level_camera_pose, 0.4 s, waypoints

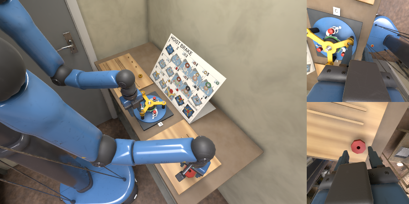R 145 724 190, 0 100 0, 80 0 -60, 60. L -101 698 460, 7 100 -3, -84 4 -55, 34. Base. Camera 790, -1 80 60, 100 1 0
R536681298500600500580500440060 L475674365507600497416504445034 B500500500

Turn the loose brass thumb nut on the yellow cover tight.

R537681298500600500580500440060 L484675361493600500417494445034 B500501501
